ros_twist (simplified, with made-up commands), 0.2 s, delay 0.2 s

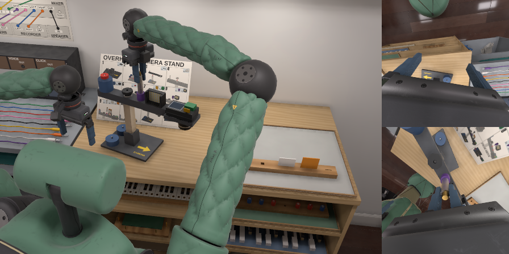R 675 235 335, -1 1 -100, 97 -24 -1, 18. L 393 301 237, 0 0 -100, 0 100 0, 110. Base. Camera -276 -446 966, 72 36 -59, 45 -89 2

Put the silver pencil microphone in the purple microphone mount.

right_twist: {linear: {x: 0.003, y: -0.002, z: -0.001}, angular: {x: 0.00, y: 0.00, z: 0.00}}
right_gripper: {position: 0.000}
left_twist: {linear: {x: 0.000, y: 0.000, z: 0.000}, angular: {x: 0.00, y: 0.00, z: 0.00}}
left_gripper: {position: 0.110}
cmd_vel: {linear: {x: 0.000, y: 0.000}, angular: {z: 0.00}}
